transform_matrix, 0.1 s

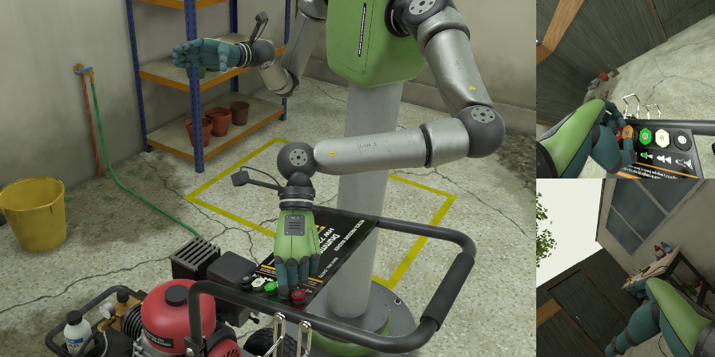R 511 -26 1132, 65 76 -1, 73 -63 25, 96, tips 15 -12 123, 21 106 124, 4 106 125, -13 107 122, -28 104 102. L 567 525 899, 2 10 -99, -51 -86 -9, 11, tips 18 -28 107, 18 -63 108, 7 -44 68, -10 -41 61, -22 -40 55. Camera 908 1115 1544, -39 -76 -53, -89 45 2
right matrix: -0.179 0.734 0.655 0.511 0.172 -0.632 0.756 -0.026 0.969 0.248 -0.013 1.132; gripper: 0.096; thumb: 0.015 -0.012 0.123; index: 0.021 0.106 0.124; middle: 0.004 0.106 0.125; ring: -0.013 0.107 0.122; little: -0.028 0.104 0.102
left matrix: 0.863 -0.506 0.019 0.567 -0.505 -0.858 0.098 0.525 -0.033 -0.094 -0.995 0.899; gripper: 0.011; thumb: 0.018 -0.028 0.107; index: 0.018 -0.063 0.108; middle: 0.007 -0.044 0.068; ring: -0.010 -0.041 0.061; little: -0.022 -0.040 0.055

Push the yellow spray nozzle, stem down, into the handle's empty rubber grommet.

right matrix: -0.179 0.735 0.655 0.511 0.172 -0.632 0.756 -0.025 0.969 0.247 -0.013 1.132
left matrix: 0.863 -0.506 0.019 0.567 -0.505 -0.858 0.099 0.525 -0.033 -0.095 -0.995 0.899; gripper: 0.008; thumb: 0.017 -0.029 0.106; index: 0.018 -0.060 0.107; middle: 0.007 -0.044 0.069; little: -0.021 -0.040 0.055
